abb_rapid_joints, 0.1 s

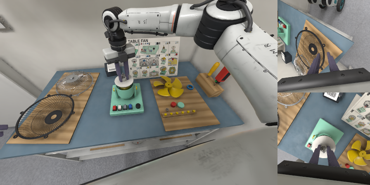R joints 105 10 -104 66 -72 86 40, 542 -45 195, 0 0 -100, 24 -97 0, 27. L joints 100 81 -119 61 135 -72 -3, 446 549 99, 27 -47 -84, -41 73 -54, 29. Torso joints 389. Base. Head -15 50. Camera 145 -21 534, 62 -17 -76, -27 -96 0
T_ROB_R: MoveAbsJ [105.0,9.7,-104.0,65.7,-71.6,86.2,39.7], vmax, fine, tool0;
T_ROB_R: g_MoveTo 27.1;
T_ROB_L: MoveAbsJ [100.0,81.2,-119.2,61.3,135.3,-72.2,-2.6], vmax, fine, tool0;
T_ROB_L: g_MoveTo 29.5;
Set_torso [389.4];
Set_base [0.0,0.0,0.0];
Set_head [-15.5,49.8];

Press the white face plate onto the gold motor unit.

T_ROB_R: MoveAbsJ [104.6,9.8,-104.2,65.8,-71.9,85.8,39.8], vmax, fine, tool0;
T_ROB_R: g_MoveTo 15.7;
Set_base [0.1,0.0,0.0];
Set_head [-15.4,49.7];
